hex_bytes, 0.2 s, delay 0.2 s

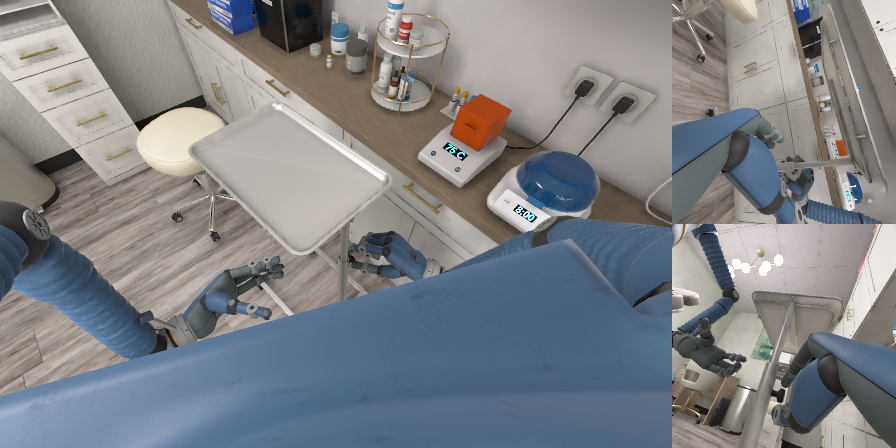R 62 864 452, -89 40 21, -33 -89 31, 22, tips 26 41 198, 28 108 199, 11 70 119, -18 65 106. L -180 759 312, 99 -12 8, 3 -38 -93, 154, tips 26 17 196, 37 -167 199, 7 -168 200, -22 -169 194. Head -16 56. Camera 1469, 0 83 56, 100 0 0

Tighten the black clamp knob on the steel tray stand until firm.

8008057FD7EE80B7F1DB8800800800800800800800800800800800800800800800800800800000800800800800800800800800800800800800800800
